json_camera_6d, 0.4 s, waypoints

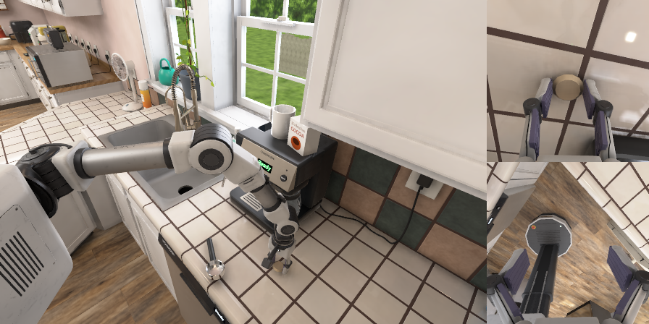R 18 349 179, -1 82 57, -5 57 -82, 96. L 119 346 853, -1 82 57, -79 -36 50, 40. Camera 786, 1 -82 -57
{"right": {"position": [0.018, 0.349, 0.179], "rotation": [0.999, 0.037, -0.033, -0.049, 0.569, -0.821], "gripper": 0.096}, "left": {"position": [0.119, 0.346, 0.853], "rotation": [-0.614, 0.446, -0.651, -0.789, -0.358, 0.500], "gripper": 0.040}}

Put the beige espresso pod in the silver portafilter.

{"right": {"position": [0.018, 0.350, 0.179], "rotation": [0.999, 0.037, -0.033, -0.049, 0.569, -0.821], "gripper": 0.096}, "left": {"position": [0.079, 0.338, 0.811], "rotation": [-0.666, 0.380, -0.641, -0.744, -0.400, 0.536], "gripper": 0.035}}
